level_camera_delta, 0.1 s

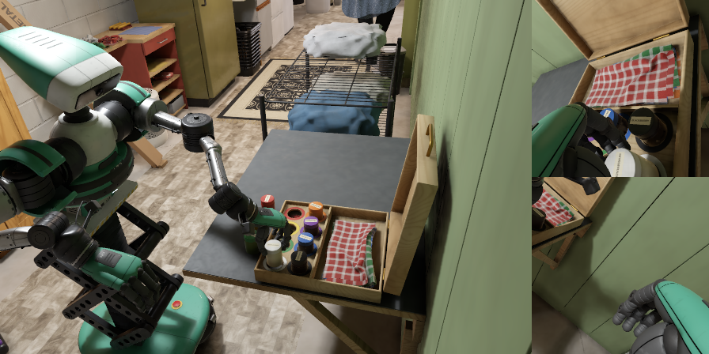R -307 636 562, 14 99 -2, 97 -14 -19, 35, tips 15 22 124, 21 71 125, 4 72 125, -13 72 122, -27 73 109. L -32 745 797, 3 100 2, -93 3 -36, 36, tips 15 -13 124, 21 -64 126, 4 -66 125, -12 -57 121, -28 -59 109. Base. Camera 837, -4 55 84, 100 8 0

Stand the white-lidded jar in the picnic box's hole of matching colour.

R500500500t500500500i500500500r500499500l500500500 L501500501500500500485t501483498i499511497m500504498r500499500l500500500 B500500500
